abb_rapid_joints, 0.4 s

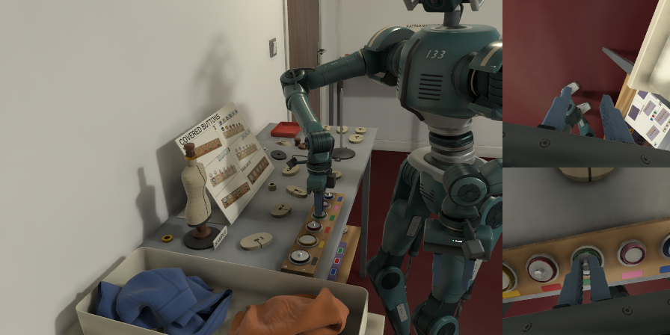R joints 78 19 -106 98 -105 72 -59, 398 -32 45, 1 0 -100, -62 -79 0, 11. L joints 82 87 -102 114 -99 72 -102, 341 418 103, -1 0 -100, 76 -65 0, 40. Torso joints 480. Base. Camera 876 932 661, -26 -88 -40, -95 31 -8
T_ROB_R: MoveAbsJ [78.3,18.8,-106.1,97.6,-104.5,72.0,-59.3], vmax, fine, tool0;
T_ROB_R: g_MoveTo 10.7;
T_ROB_L: MoveAbsJ [82.2,87.1,-102.2,114.4,-98.7,72.3,-102.1], vmax, fine, tool0;
T_ROB_L: g_MoveTo 39.7;
Set_torso [480.2];
Set_base [0.0,0.0,0.0];

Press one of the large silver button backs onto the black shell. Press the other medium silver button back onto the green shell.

T_ROB_R: MoveAbsJ [77.3,18.5,-106.6,96.4,-105.0,71.2,-59.7], vmax, fine, tool0;
T_ROB_R: g_MoveTo 0.3;
T_ROB_L: MoveAbsJ [82.2,86.9,-102.2,114.1,-98.6,72.4,-102.3], vmax, fine, tool0;
Set_torso [479.4];
Set_base [0.0,0.1,0.0];
